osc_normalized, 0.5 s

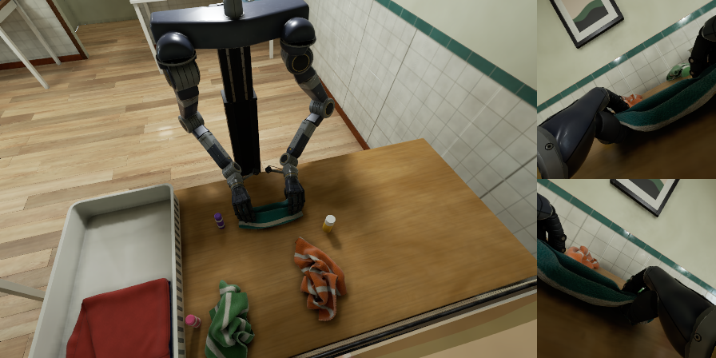R 447 -76 826, 74 13 -66, 67 -4 74, 8, tips 16 39 122, 22 62 126, 4 61 126, -13 58 123, -28 56 109. L 457 93 827, 72 -21 -66, -67 3 -74, 8, tips 17 -42 121, 22 -66 126, 4 -64 126, -13 -59 122, -27 -58 109. Base. Camera 922 -120 1733, -58 15 -80, 26 97 -1

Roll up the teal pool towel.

[-0.021, -0.007, -0.001, 0.017, 0.299, -0.007, -0.28, -0.022, -0.351, 0.078, 0.009, 0.266, 0.039, -0.003, 0.220, 0.020, 0.004, 0.193, -0.001, 0.003, 0.183, 0.005, -0.021, 0.006, -0.005, 0.030, 0.291, -0.007, -0.32, -0.025, 0.358, 0.075, 0.005, -0.250, 0.033, -0.004, -0.209, 0.024, 0.005, -0.178, 0.002, -0.002, -0.163, 0.003, 0.000, 0.000, 0.000]
